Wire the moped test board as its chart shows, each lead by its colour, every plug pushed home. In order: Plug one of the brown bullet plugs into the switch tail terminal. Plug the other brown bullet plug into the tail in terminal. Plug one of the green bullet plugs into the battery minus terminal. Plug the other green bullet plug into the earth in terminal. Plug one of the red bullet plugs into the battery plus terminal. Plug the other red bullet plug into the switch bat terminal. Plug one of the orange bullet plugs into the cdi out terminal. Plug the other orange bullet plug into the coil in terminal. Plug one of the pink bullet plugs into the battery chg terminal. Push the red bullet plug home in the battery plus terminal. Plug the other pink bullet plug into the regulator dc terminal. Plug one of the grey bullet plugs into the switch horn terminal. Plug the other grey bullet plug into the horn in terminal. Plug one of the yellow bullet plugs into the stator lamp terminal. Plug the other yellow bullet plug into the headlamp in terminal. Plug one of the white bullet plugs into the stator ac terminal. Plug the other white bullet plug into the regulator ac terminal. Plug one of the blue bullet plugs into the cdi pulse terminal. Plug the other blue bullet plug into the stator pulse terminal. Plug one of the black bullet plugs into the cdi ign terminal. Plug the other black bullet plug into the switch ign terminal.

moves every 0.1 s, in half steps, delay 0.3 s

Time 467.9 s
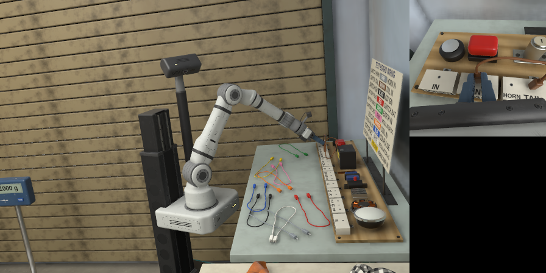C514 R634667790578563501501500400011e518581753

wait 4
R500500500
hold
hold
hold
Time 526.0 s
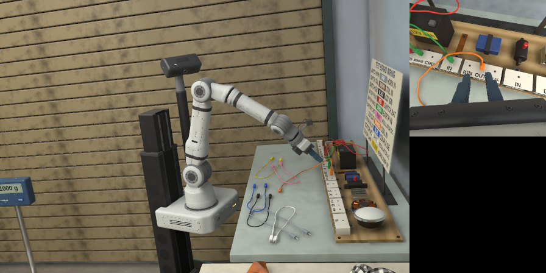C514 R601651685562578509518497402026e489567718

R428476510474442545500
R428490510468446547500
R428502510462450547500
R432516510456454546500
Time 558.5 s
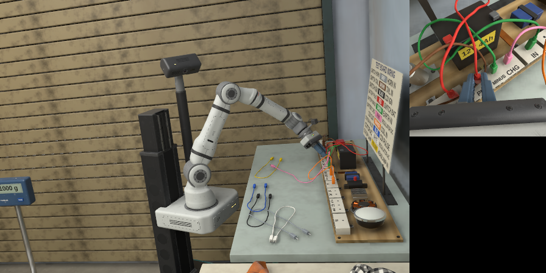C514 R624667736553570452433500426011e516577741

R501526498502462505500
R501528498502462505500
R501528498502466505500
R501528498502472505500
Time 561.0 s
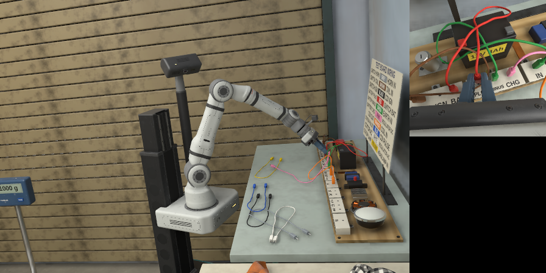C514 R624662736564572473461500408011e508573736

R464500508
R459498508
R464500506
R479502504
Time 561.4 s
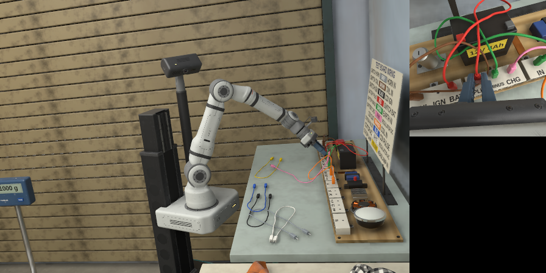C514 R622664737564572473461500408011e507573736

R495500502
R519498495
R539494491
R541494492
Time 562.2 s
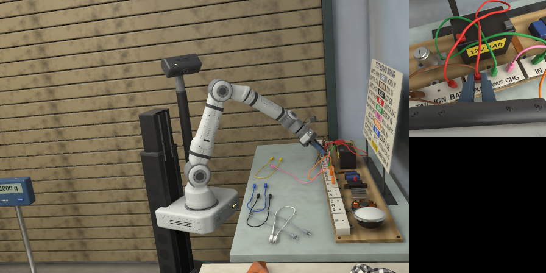C514 R623663737563573473461500408011e506572736

hold
R500502500
R500506500
R499510502
R497510501
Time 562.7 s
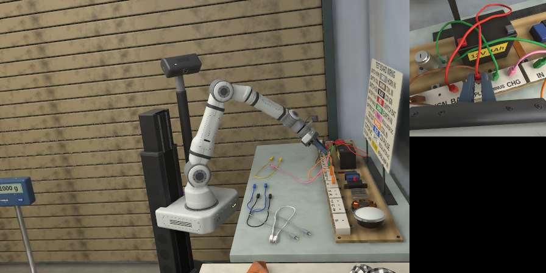C514 R624663736564572473461500408011e508573736

R498512499
R500512500
R500514500
R500514500
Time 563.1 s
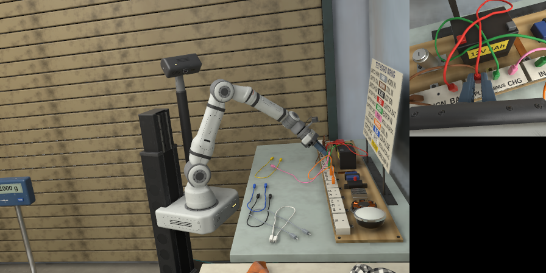C514 R624665736564572473461500408011e508573736

R500518500
R502518501
R503522499
R503524499
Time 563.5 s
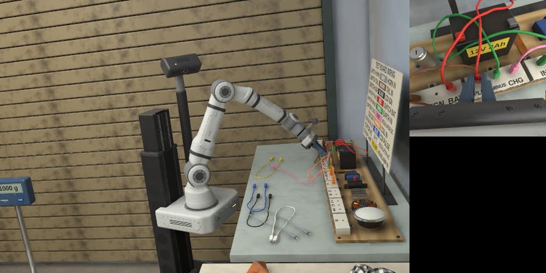C514 R624666736564572473461500408011e509574736

R504526500
R505524498
R505530498
R505534498
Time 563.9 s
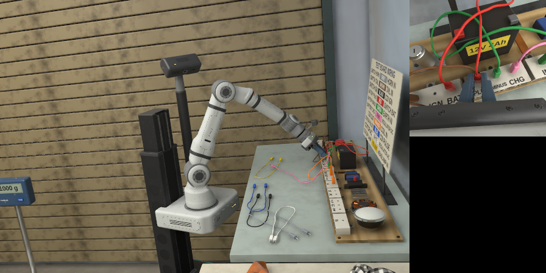C514 R624668736564571473461500408011e510574736

R508540497
R504504500499500502500
R503504499501500503500
R503504499503500503500
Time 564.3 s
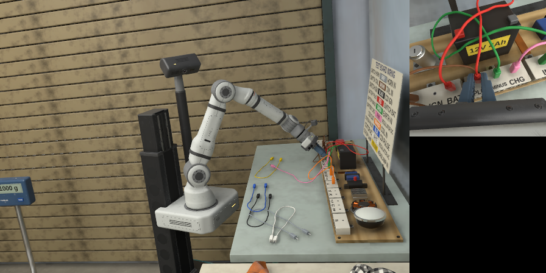C514 R624668736565570472461500408011e511574737

hold
hold
hold
R500500500500500500500
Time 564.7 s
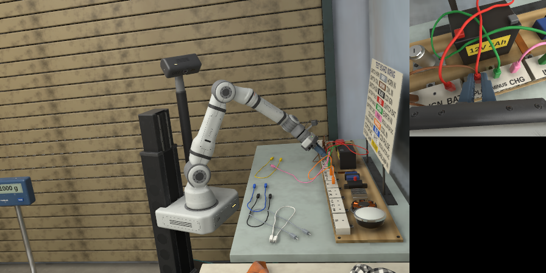C514 R624668736564571472461500408011e510574736

hold
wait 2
R500500500500500500510
R500500500500500500509
hold
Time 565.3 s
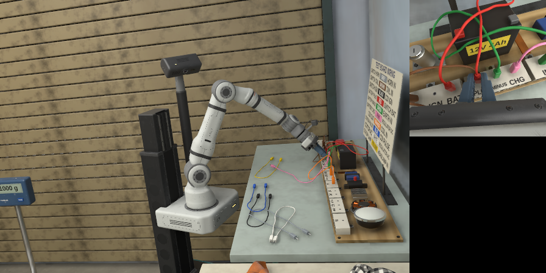C514 R624668736564571472461500408011e510574736

hold
hold
R495490502502500501500
R487476505
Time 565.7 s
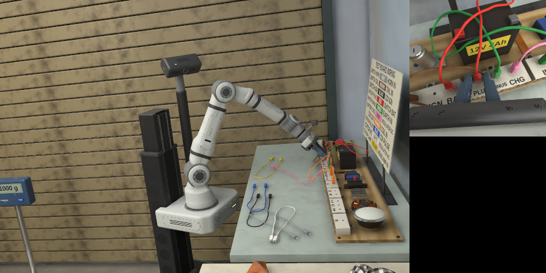C514 R624668736564571472461499408020e510574736

R469450510505502504500
R450426515509506509506
R434414517522516514500
R425418517536524522500
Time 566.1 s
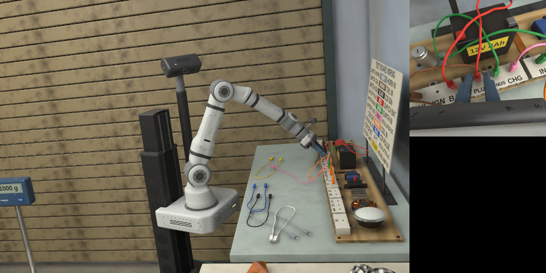C514 R622665737564572473461500408020e508573736

R423432516545530531500
R419446515551532533500
R417460514553532534500
R416472511551532533500
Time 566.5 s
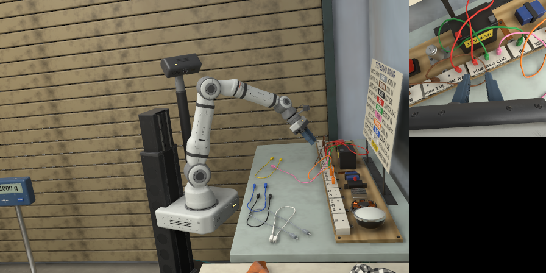C514 R608648740551583480449511415026e494568733

R418486508550534535500
R420500504550534535500
R421514500552534536500
R422526498551534533500
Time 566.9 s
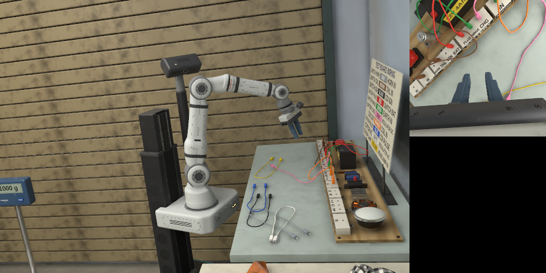C514 R591640743528596504427524436026e485566730

R426540498551534533500
R431550498550534535500
R440566498550532535500
R448578499547532532500
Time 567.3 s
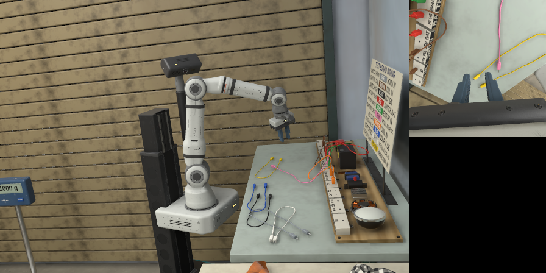C514 R575643743509593534409522465026e480565727

R460582502539526526500
R475576507529518519500
R488560508517510512500
R494542504
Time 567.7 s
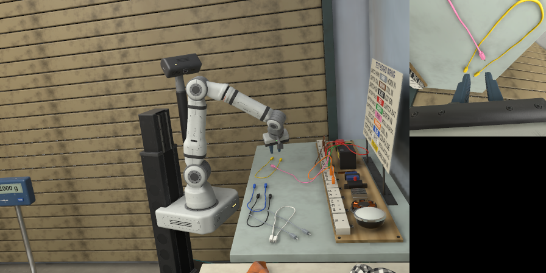C514 R563658743500577564400506493026e483566725

R497522503
hold
hold
hold
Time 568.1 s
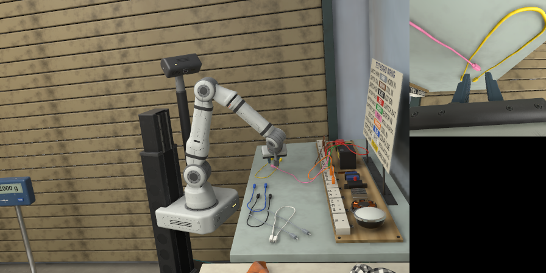C514 R560669744499570572400499500026e491567721

hold
R506506522500490500495
R511512544500478500500
R512516547498472499500
R506516536498472499500
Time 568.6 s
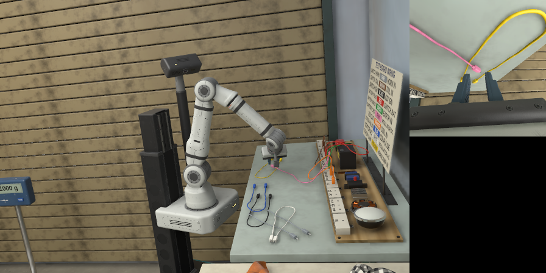C514 R560669744499570571400499500026e492568721

R502516525500472500500
R501518518500472500500
R497518512500472500500
R497514507500474500500
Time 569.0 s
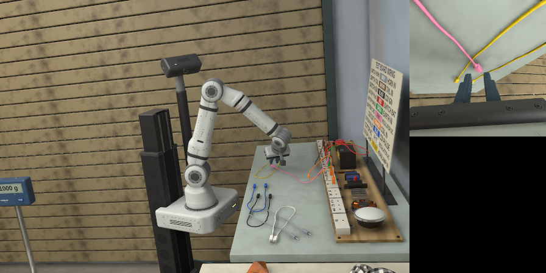C514 R562672752487571569402500482021e500570723

R498512504500484500500
R499508502
R497504501
R500502500500500500479
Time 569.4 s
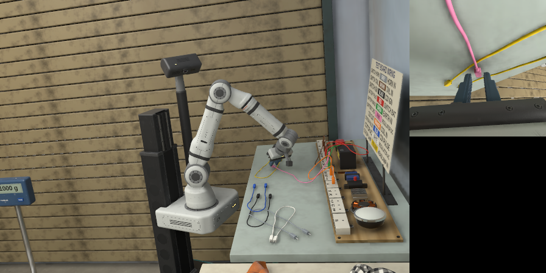C514 R561676755473571565407499463021e507572724

hold
hold
hold
R500498500
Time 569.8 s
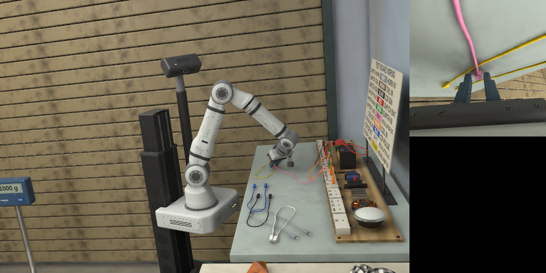C514 R561677755472571565408499460021e509573724

R499486497
R501470494
R505446478
R513426460498500499500
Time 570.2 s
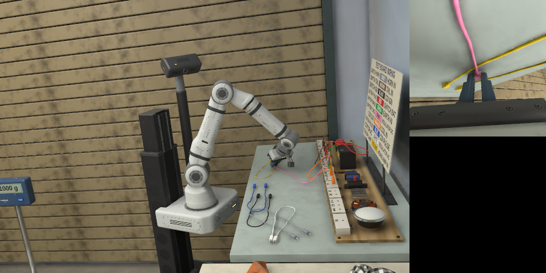C514 R561677755472571565408499460011e509573724

R521418433490494489500
R528424407481488479500
R533436390474482471500
R538448384467480466500
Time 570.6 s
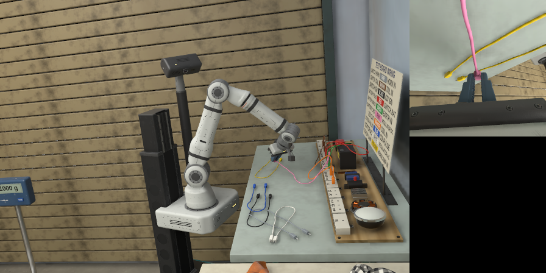C514 R563667751472571564408500460011e504571723

R540458380462478462500
R542464376459478458500
R546472372458476455500
R548476372457474455500
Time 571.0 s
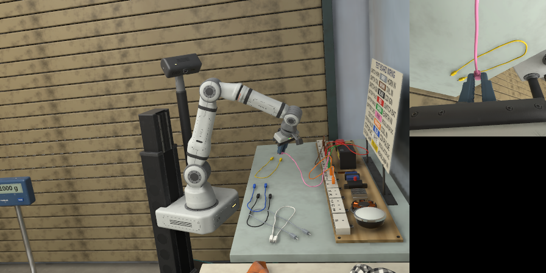C514 R570653730481585548414509450011e496569721

R550480371455474454500
R552486372454474451500
R553490370456474452500
R553494370457474455500
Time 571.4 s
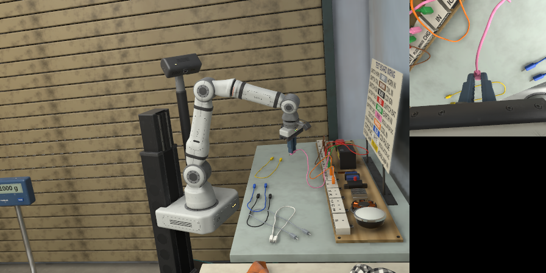C514 R579646704504598521428517432011e491567720

R557500370458476457500
R559506371459478458500
R559516375465480460500
R557528381470482465500
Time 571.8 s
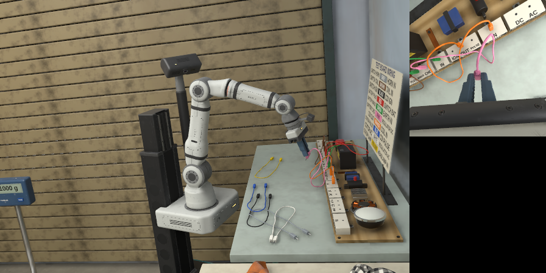C514 R590644677535594495449515416011e487567719

R549542404476488474500
R538552429483492484500
R525558459491496491500
R512558477
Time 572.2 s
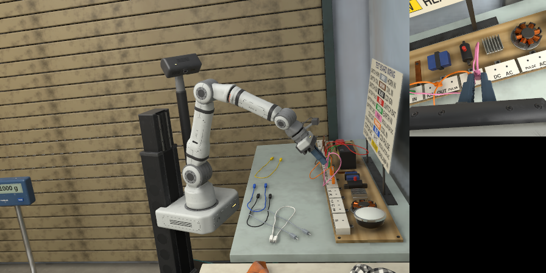C514 R602647652561577482465505406011e494569711

R501546494
R491532500
R483518503
R478508506
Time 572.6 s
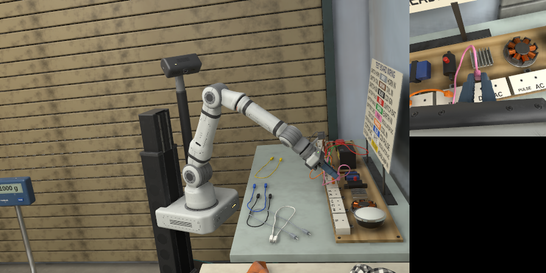C514 R608658641567571479469501405011e502573703

hold
R495500502
R500500500
hold
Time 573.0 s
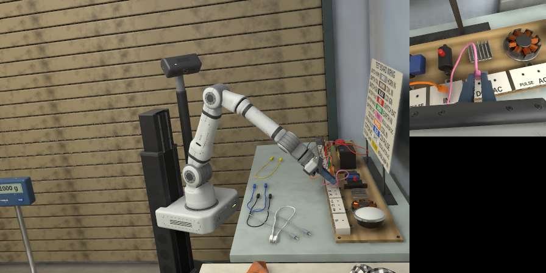C514 R605662642567571478469501405011e501573703

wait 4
R498502499
R498506499
R499508497
R501510498
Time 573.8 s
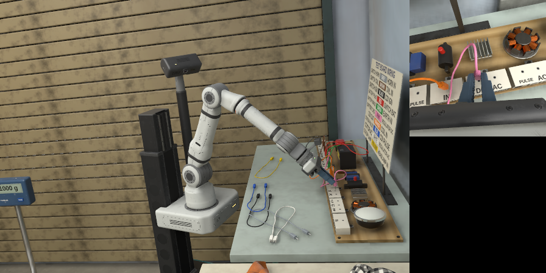C514 R604662642567571479469501405011e501573703

R500512500
R499512502
R500516500
R501516498
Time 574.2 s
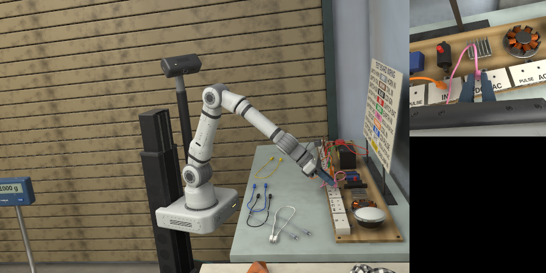C514 R604664642567571479469501405011e501573703

R501518498
R503518499
R503522499
R501502498500500500500
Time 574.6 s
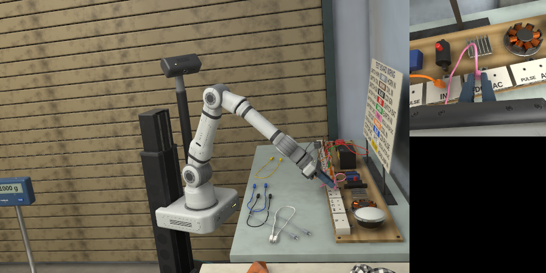C514 R604666642567571479469501405011e502574702

hold
R501496498499500502500
hold
hold
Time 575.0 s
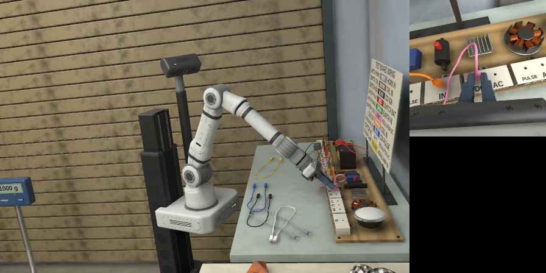C514 R604667642568570478469501405011e502574702

hold
hold
R501500498
R503504499
R503510499500502500500
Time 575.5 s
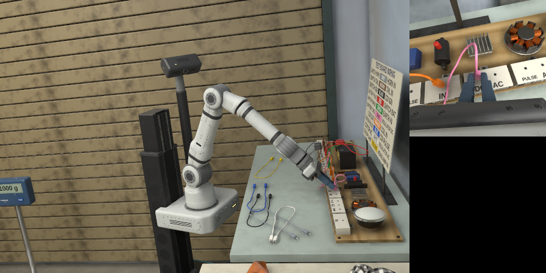C514 R604667642567571479469501405011e502574702

R503514497
R503520497
R505524498
R506526496
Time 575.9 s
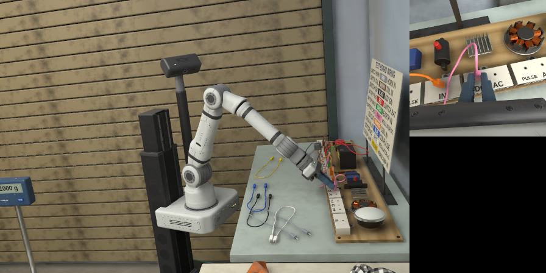C514 R604667642567571478468501405011e503574702

R506532496
R508536497
R503504497501500503500
hold
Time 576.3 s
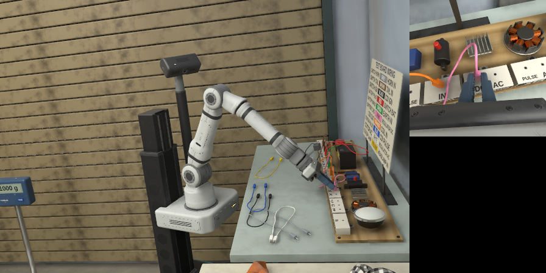C514 R604667642568570478468501405011e503574701

hold
hold
hold
hold
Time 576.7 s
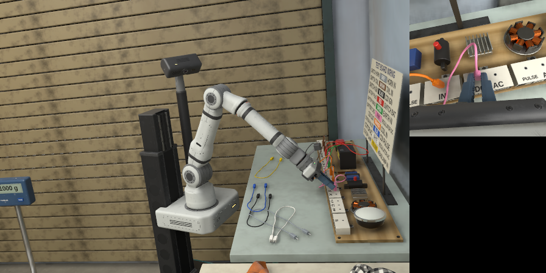C514 R604667642568570478469501405011e503574702

R500500500
hold
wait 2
R500500500500500500510
R500500500500500500509
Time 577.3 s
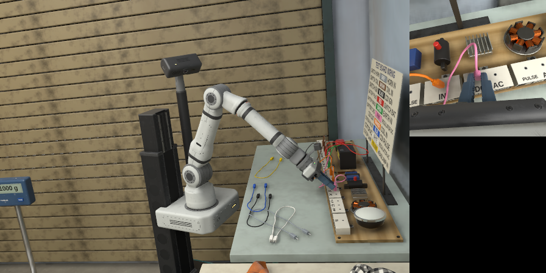C514 R604667642568570478469501405011e503574702

hold
hold
hold
R500500500
R498496499
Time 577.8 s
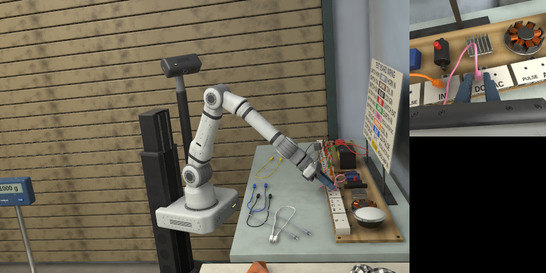C514 R604667642568570478469501405020e503574702

R490484502501500503500
R478464506498498504500
R457436509496494505500
R440416508490486509506
R430414500478470521500
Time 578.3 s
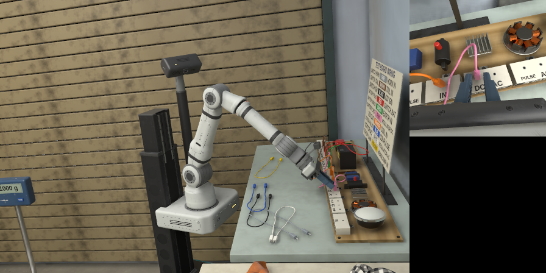C514 R603665642567571478469500405020e502574702

R429426488468456532500
R428442475463450538500
R430454465462450538500
R439470455462448536500
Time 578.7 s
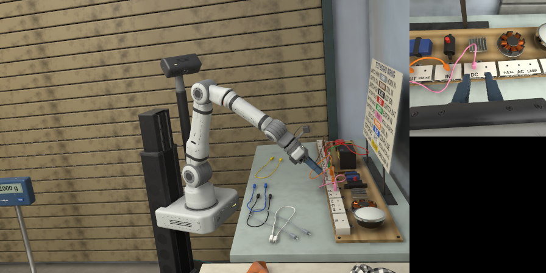C514 R591649643563575480484487402026e490568710

R447482446462448536500
R452492440462448538500
R457500439462450538500
R461508439462450536500
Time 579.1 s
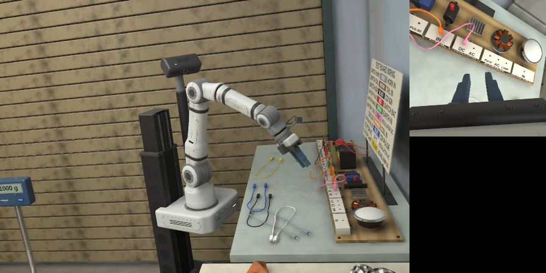C514 R577640635550584479527462411026e484567712

R466512439462450536500
R468518438460450535500
R471524437460450535500
R473528438462450536500
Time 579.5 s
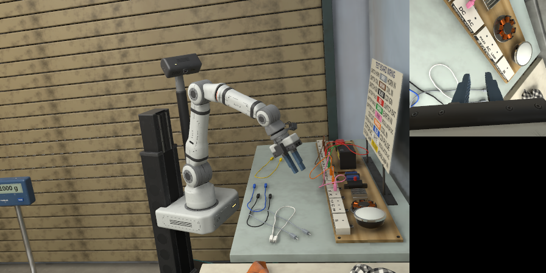C514 R568640622536589471566454441026e486568708

R475532437462450536500
R477540438462450536500
R479550438462450536500
R482560442463450534500
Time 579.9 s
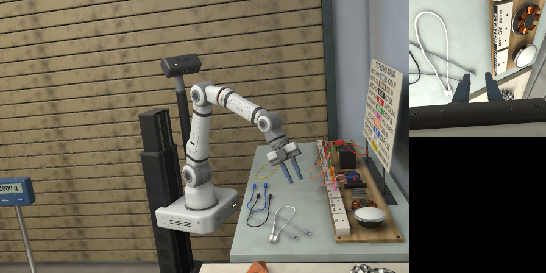C514 R562646609527587458591463483026e489570703

R484568447465456530500
R489568460474468524500
R496562474485480515500
R498546486493490506500
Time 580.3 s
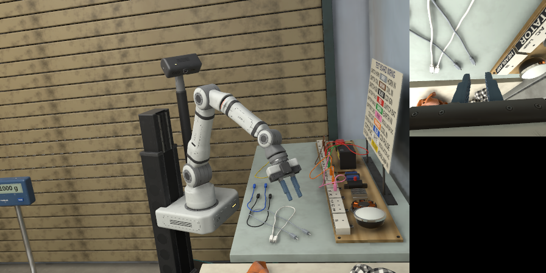C514 R558657596524580445596488525026e492572697

R499526493
R499510497
hold
R500500500
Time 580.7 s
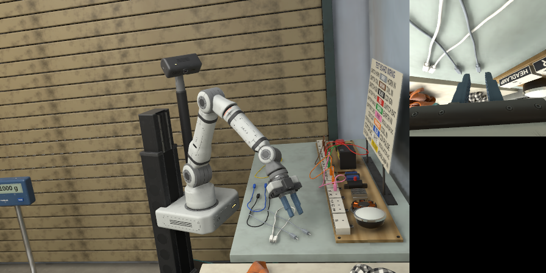C514 R557668591525576440592500538026e495575691

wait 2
R509514474500498500495
R520528450500496500500
R520538450501494503500
R514530469
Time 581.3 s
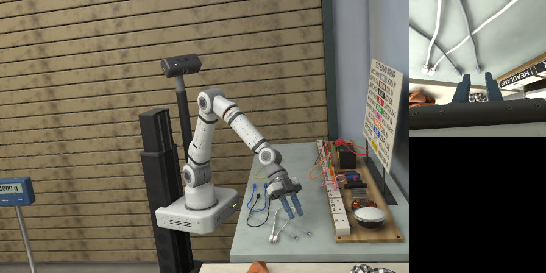C514 R558669591525576440593500538026e496576690

R507522484500496500500
R504520491
R502510496
R500504500498500499479
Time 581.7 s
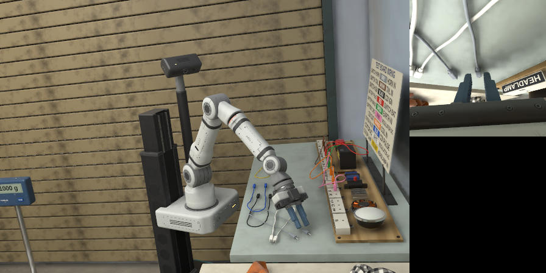C514 R561675582526577441591501541021e501581682

hold
hold
hold
hold
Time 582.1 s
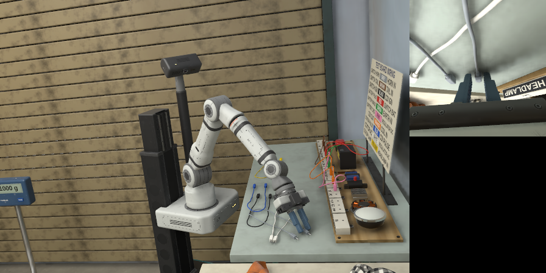C514 R562678581527577441591500542021e501583680

hold
R500496500
R500478500
R499454502
R498416505502502496500
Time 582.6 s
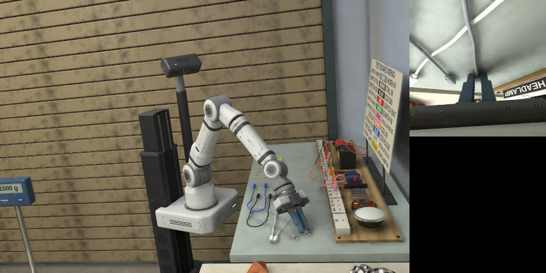C514 R562678581527576441591500542011e501583680

R496382509503504493500
R493360516503508484500
R490354522504512476500
R490354528505516469500
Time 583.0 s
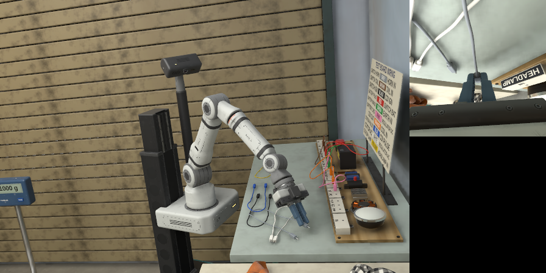C514 R562669581527576441591500541011e499580684

R487356534506516466500
R484358541507518464500
R482360547508518462500
R481362553507520459500
